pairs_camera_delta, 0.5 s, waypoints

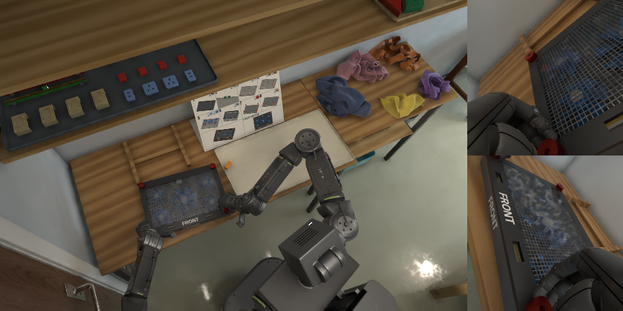R -27 222 1366, -4 48 88, -87 -45 21, 17, tips 13 25 103, 20 54 105, 4 55 105, -9 34 54, -18 33 48. L -319 302 1311, -3 49 87, 50 76 -41, 16, tips 14 -27 103, 20 -55 104, 4 -56 104, -8 -34 53, -18 -33 47. Base. Camera 1362, 4 -47 -88

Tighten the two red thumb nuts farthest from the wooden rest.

R: position x=+1 y=+0 z=+0 rotation rx=-1.2 ry=+19.2 rz=+35.9 grip=-15 thumb thumb_x=+1 thumb_y=+12 thumb_z=-3 index index_x=-1 index_y=-9 index_z=-3 middle middle_x=+1 middle_y=-8 middle_z=-2 ring ring_x=+0 ring_y=+0 ring_z=-4 little little_x=+1 little_y=+1 little_z=-3 | L: position x=-2 y=-1 z=-1 rotation rx=-1.1 ry=+26.6 rz=+49.3 grip=-14 thumb thumb_x=-2 thumb_y=-12 thumb_z=-4 index index_x=-1 index_y=+6 index_z=-1 middle middle_x=+1 middle_y=+8 middle_z=-2 ring ring_x=+0 ring_y=+0 ring_z=-4 little little_x=+1 little_y=+0 little_z=-3 | base forward=-1 left=+0 turn_left=+0.0
